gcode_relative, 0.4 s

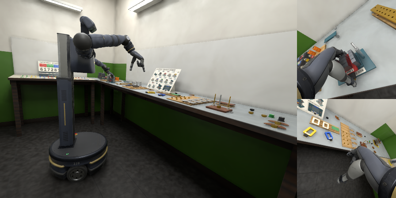R 455 -395 1037, 0 0 -100, 99 -14 0, 61, tips 15 -6 125, 15 97 126, 6 43 74, -10 41 66, -21 39 60. L 336 737 859, 4 -2 -100, -89 -45 -3, 96, tips 15 12 123, 21 -102 125, 4 -105 126, -13 -106 122, -27 -100 104. Base. Camera 192 -1430 1025, 33 92 -19, 94 -32 8

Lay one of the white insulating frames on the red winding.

T1 G91 G1 X0.0 Y0.0 Z0.0 A0.0 B0.0 C0.0 S61.0
T2 G91 G1 X-0.1 Y0.2 Z3.2
T2 M100 (middle) 0.0 -1.0 -0.5
